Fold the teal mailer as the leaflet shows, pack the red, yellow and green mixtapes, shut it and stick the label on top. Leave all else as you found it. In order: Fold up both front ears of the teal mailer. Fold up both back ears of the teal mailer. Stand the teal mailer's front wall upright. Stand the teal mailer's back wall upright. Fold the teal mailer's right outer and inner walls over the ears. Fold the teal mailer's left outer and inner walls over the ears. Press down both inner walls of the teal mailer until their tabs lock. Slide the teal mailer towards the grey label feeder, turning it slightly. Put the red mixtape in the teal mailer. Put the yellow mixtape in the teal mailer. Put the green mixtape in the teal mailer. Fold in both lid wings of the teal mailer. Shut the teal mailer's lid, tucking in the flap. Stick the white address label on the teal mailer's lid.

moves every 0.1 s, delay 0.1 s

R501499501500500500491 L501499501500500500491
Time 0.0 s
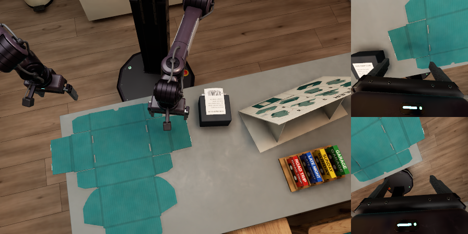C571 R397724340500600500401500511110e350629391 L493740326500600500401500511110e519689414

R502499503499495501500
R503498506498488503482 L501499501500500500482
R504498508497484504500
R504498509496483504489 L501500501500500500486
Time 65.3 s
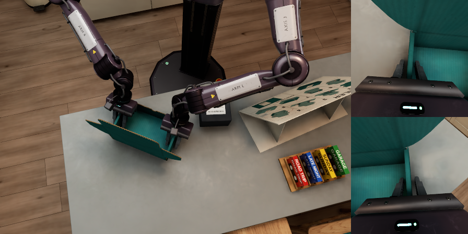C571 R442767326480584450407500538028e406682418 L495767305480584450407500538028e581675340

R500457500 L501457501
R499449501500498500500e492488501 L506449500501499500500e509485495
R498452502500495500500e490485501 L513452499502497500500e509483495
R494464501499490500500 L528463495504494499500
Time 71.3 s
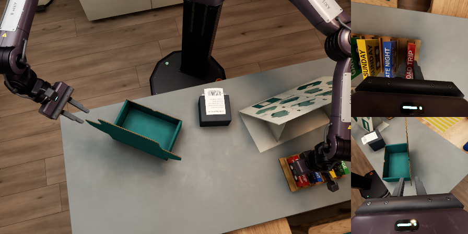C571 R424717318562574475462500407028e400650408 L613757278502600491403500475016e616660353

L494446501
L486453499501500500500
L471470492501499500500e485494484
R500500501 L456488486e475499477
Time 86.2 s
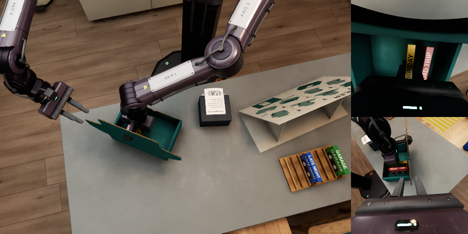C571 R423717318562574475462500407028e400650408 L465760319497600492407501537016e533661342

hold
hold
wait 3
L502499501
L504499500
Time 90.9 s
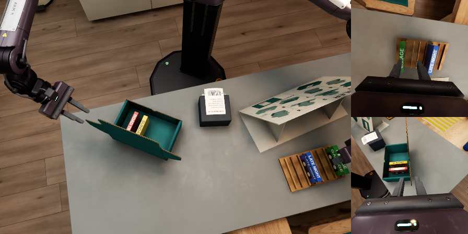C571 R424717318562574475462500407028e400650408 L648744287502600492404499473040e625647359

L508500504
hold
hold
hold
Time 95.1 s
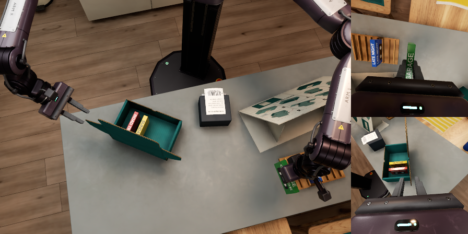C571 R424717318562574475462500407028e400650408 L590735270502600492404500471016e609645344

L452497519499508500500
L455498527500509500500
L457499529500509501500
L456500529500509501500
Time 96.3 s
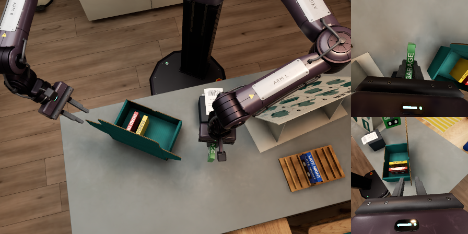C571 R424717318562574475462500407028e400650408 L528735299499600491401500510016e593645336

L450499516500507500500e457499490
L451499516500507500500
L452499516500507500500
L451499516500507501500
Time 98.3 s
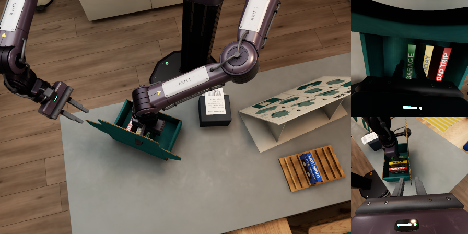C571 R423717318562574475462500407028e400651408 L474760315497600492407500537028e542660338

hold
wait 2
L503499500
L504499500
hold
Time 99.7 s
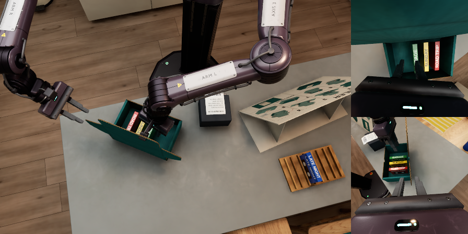C571 R423717318562574475462500407028e400650408 L480742312485598490418494557028e558650332

R502499502 L514488493497516507500
L514487493497515507500
L515489492497515507500
L515489491497516507500
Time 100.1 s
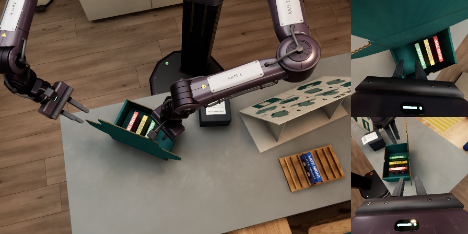C571 R424717318562574475462500407028e400650409 L486737308472596490435489576028e573646332

L515489492497516507500
L514488492497516507500
L514488492497516507500
L515489493497516507500
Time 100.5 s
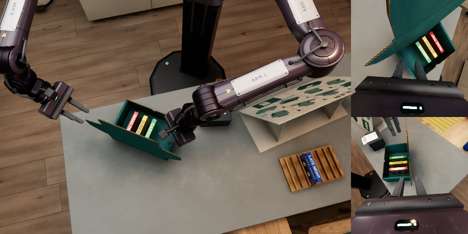C571 R424717318562574475462500407028e400650408 L492732304460592494458487590028e585644334

L515489492497516507500
L514488492497516507500
L513489492497515507500e509493503
L511489491498515507500e504494501
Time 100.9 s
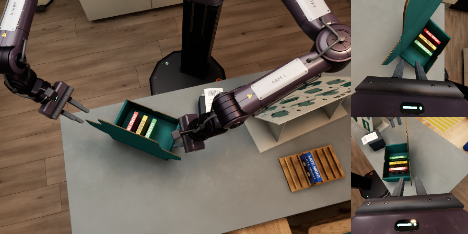C571 R424717318562574475462500407028e400650408 L499727300450586501482488598028e594643337

L509488489497516507500
L507489489497516506500
L505488487497516506500
L503489487497516507500
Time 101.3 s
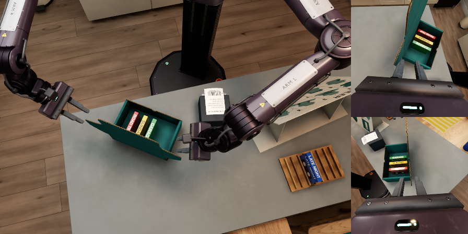C571 R424717318562574475462500407028e400650408 L502722295443581511508492599028e596641337

L502489486497516507500
L501488485497515507500
L500489486497514506500
L500493492498509504500
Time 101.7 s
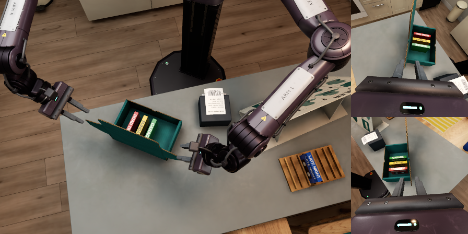C571 R424717318562574475462500407028e400650408 L503718288438575522532499595028e590639335

L500497499
R502499503
hold
hold
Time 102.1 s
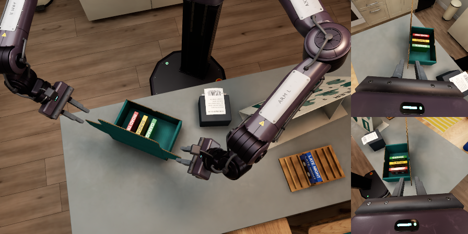C571 R424717318562574475462500407028e399650409 L503717286438574525537500593028e587638334

hold
hold
R501499501
R500499501 L500499502
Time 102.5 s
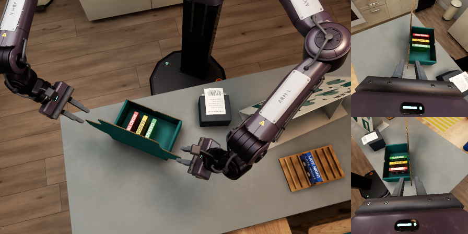C571 R424717318562574475462500407028e399650409 L503717286438574525537500593028e587638334

L500499502
hold
hold
R503510500501500500500 L497510501501500499500
R506521498502500499500 L494521501502501499500
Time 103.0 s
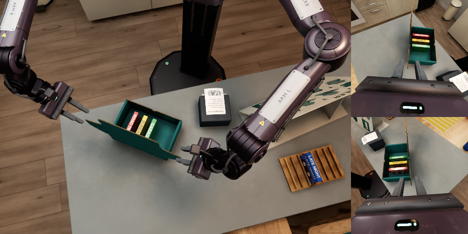C571 R424717318562574475462500407028e400650408 L503717286438574525537500593028e587638334

R507526498 L493526502
R506526499 L494525503
R507524500 L495524505
R507522501 L496522505
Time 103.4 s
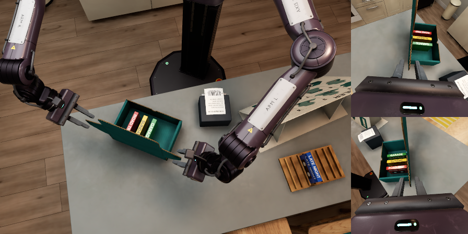C571 R426728316563574476462502407028e403655404 L500728286439574527538498592028e581644333

R505513502 L497513504
hold
hold
R501499502500500500472 L501499501500499500472
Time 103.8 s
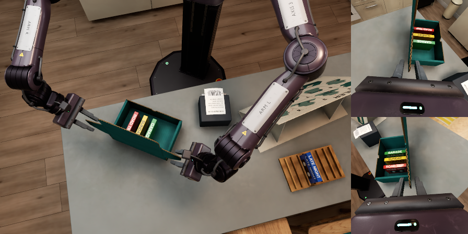C571 R428734316563574476462502407028e405658403 L498734287439574527538498593028e579648332

L501499501
L501499502500500500500
hold
hold
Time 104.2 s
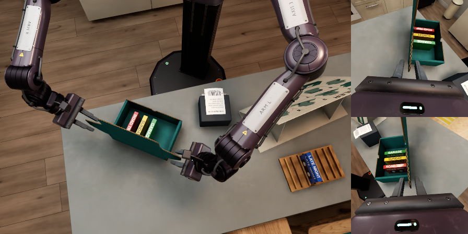C571 R428734316563574476462502407028e405658403 L498734287438574526537498593026e579648332

hold
hold
R501499502
hold
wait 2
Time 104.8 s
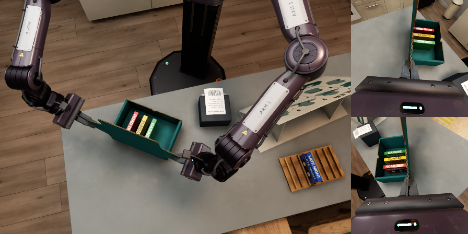C571 R427734316563574476463502407002e405658403 L498734287438574526537498593002e579648332

hold
R501498503
hold
L501498502
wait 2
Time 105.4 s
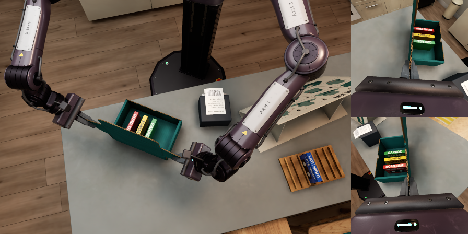C571 R427734316563574476463502407002e405658403 L498734287438574526537498593002e579648332

hold
L501499501
Le492511500
Le492516500
Le491516501
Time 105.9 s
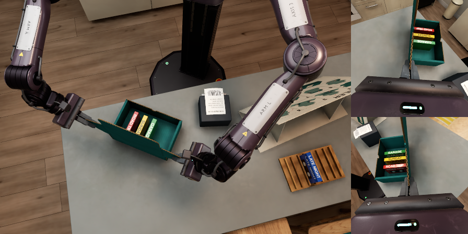C571 R427734316563574476462502407002e405658403 L498734287438574526537498593002e579649333

Le489515501
Le488514501
Le487513501
Le486513501
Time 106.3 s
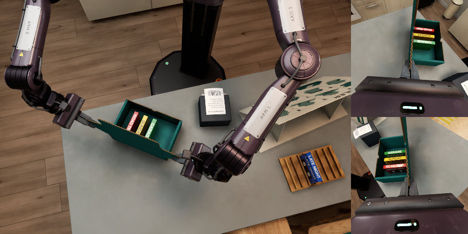C571 R428734316563574476462502407002e405658403 L498734287438574526537498593002e577656333

Le486512501
Le485511501
Le484510502
Le484509502
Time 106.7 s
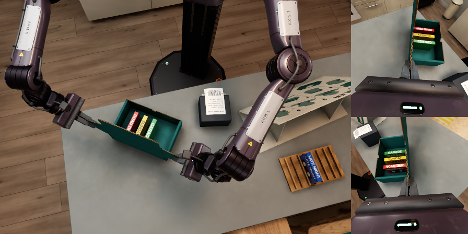C571 R428734316563574476462502407002e405658403 L498734287439574526538498593002e574661334

Le484509502
Le484508502
L501499503
hold
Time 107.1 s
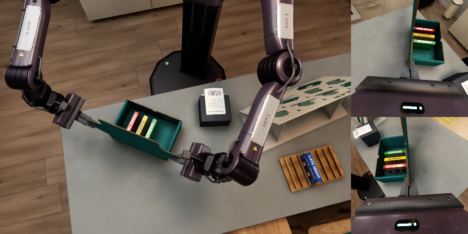C571 R428734316563574476462502407002e405658403 L498734287439574526538498593002e570666335

Re509506492
Re511510491 Le490499500
R501499503500500500500e511510491
R501499503e511509491
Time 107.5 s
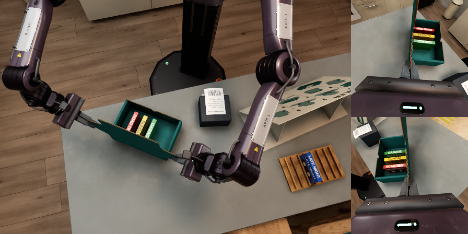C571 R427734316562574476462502407002e406660402 L498734287438574526537498593002e569667335

Re512507490
Re512507490
R503500505500503500500 L502499505500496500500
R504500507500509500500e491520522 L502499507500491500500
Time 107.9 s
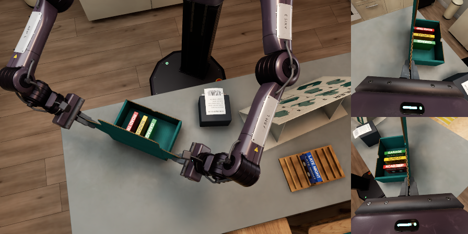C571 R427734316562574476462502408002e409664401 L498734287438574526537498593002e569667335

R505499508500513500500 L503499508500487500500e534516511
R505499508500515500500 L503499509500485500500e535514513
R505499508500517500500 L502499509500483500500e532514516
R505499507500518499500 L501499509500481500500
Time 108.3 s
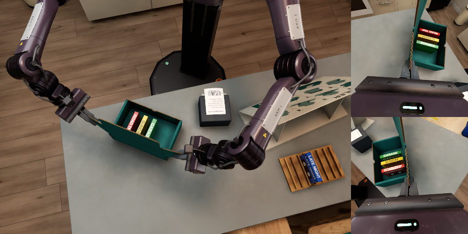C571 R429734318555575463444501417002e403674415 L499734290435575512517499599002e585674341

R506498506500519499500 L500499509500481500500
R506498506500519499500 L500498508500482500500e516516517
R506498505500518500500 L499498508500482500500
R506499505500518500500 L499499508500482500500
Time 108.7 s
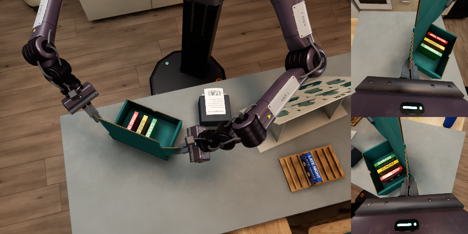C571 R431734321542575449422501437002e401680429 L499733293434575493488499599002e597681349

R507499505500518500500 L499499508500482500500
R507499504500517500500 L498499508500482500500
R507499503500517500500 L497499507500482500500
R507499503500518500500 L497500507500483500500
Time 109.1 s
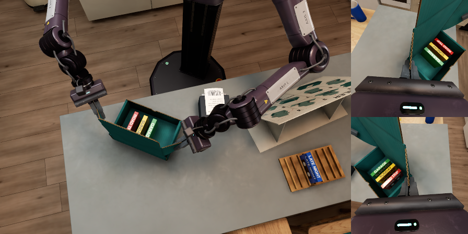C571 R434734322526575440408501461002e401684438 L498733296439575474460499592002e602685356

R507499503500518500500 L497500507500483500500
R508499502500518500500 L497499507500482500500
R508499502500518500500 L496499507500482500500
R507500502499517501500 L496500507499483501500
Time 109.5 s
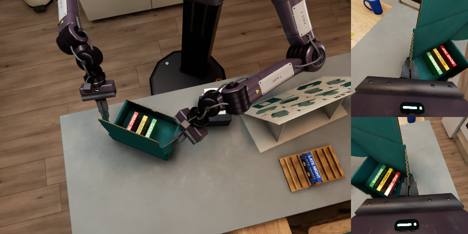C571 R437734323508575435401501489002e403688440 L497733299449575458436499577002e602689359

R507500502498517501500 L496501507498483501500
R508501503496517501500 L496501508496483502500
R509501504493516502500 L496502509494484503500
R509502504492516502500e499499500 L497503509493484504500e501497498
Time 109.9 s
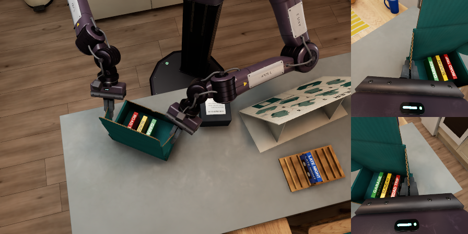C571 R440734324489572432401499516002e407692440 L494734301461572443418501557002e599694362

R509502504492515502500e496493491 L497503509493485505500e498491489
R509503503491515501500e494489481 L496503508493485505500e491487480
R509504503490515501500 L496504508493485506500
R508504503489512502500 L497505508491489506500
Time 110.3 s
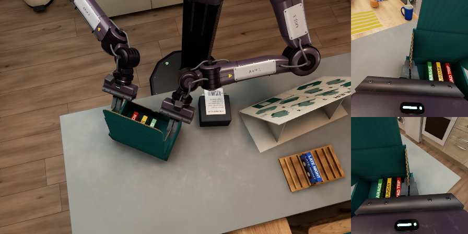C571 R444736325469563429408500540002e405690437 L493736305472563427406500535002e598690358

R506505504488508502500e503485461 L498506508490492506500e469481472
R505506506488505503500e510490462 L500507509489495506500e462484476
R504508508486502505500 L503508510487498506500
R503508508486500506500 L504508507486500505500
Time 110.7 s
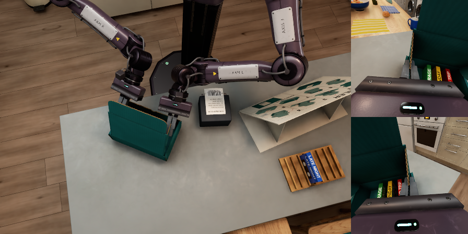C571 R446739327459548422413505549002e406682419 L493739308476548416403495525002e584681345

R501506506490499506500 L503507505488501504500
R501504504492498504500e512512497 L501505505491502503500
R504503504493498503500e508524518 L496505509494503503500e506529520
R503503505493498504500e508534534 L500504507492503502500e531549540
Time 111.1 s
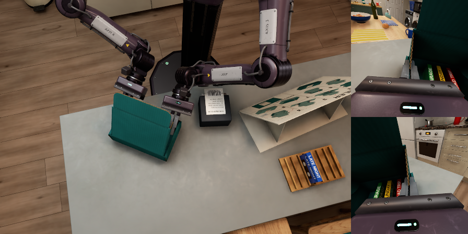C571 R446742329458532415411506546002e413684410 L493742310471532410404494529002e570680342

R501505506491495507500e509531535 L507506505488505501500e533543541
R500507507489493510500e509522527 L509508503485507500500e520526530
R500506505492495507500e508513514 L506506502489504500500e507514517
Le501506507
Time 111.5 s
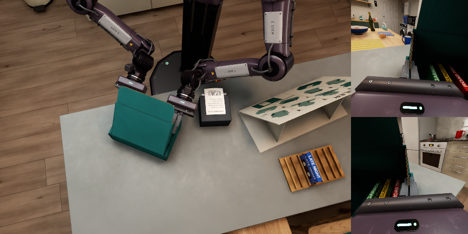C571 R446745332462515409408501539002e417697424 L495745312464515408407499537002e581697357

L500500499
hold
L501499501499500501520
hold
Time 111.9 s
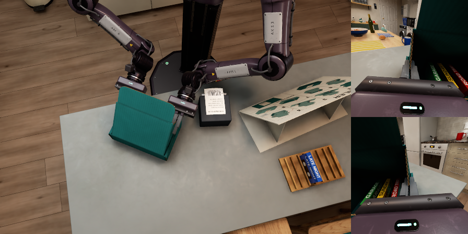C571 R446745331462515409408501538002e418698425 L495745311464515408407499537002e581698358

hold
hold
hold
L500499501
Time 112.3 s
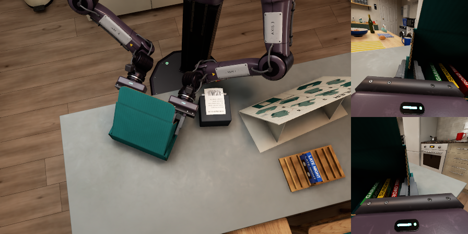C571 R446745331462515409408501539002e418698425 L496745311464514408407499537022e581698358

L501499502500500500504
L510495515504500498500e515501507
L521490532509500495505e534502516
L526484535511502493500e542496517
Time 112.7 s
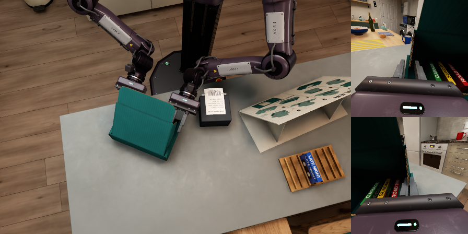C571 R446746331462515409408501538002e417697425 L499744316464519409407499537031e584699360

L524478528510505492500e543489513
L518475513509507490500e541479505
R500500500499500500500 L512472499508509488504e537468494
L509470493507511488500
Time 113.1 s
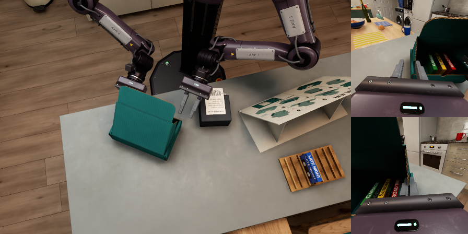C571 R446745332462515409408501539002e418698425 L508734325461539416411506545035e603694366

L509470492506511488500
L508475493505509490500
L506481495504507493500
L504484497504506494500
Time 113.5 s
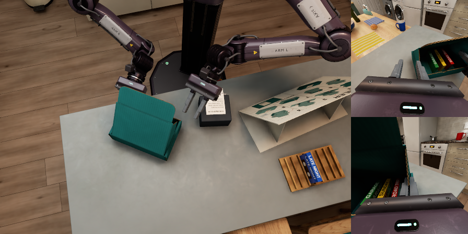C571 R446746331462515409408501539002e418698425 L511723321457552426420516558035e618675362

L504485498504506494504
L504485497503506493500
L504486497503506493500
L504486497504507492500
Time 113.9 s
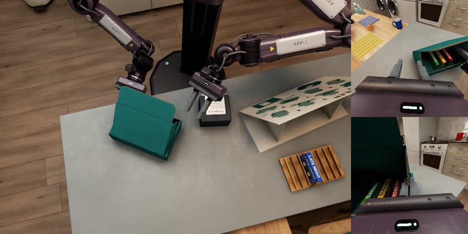C571 R446745331462515409408501539002e418698425 L513715319456560433427521566039e625663363

L503487497504507491500
L499487497502509489500
L494487498501511487506
L490489500500511486500
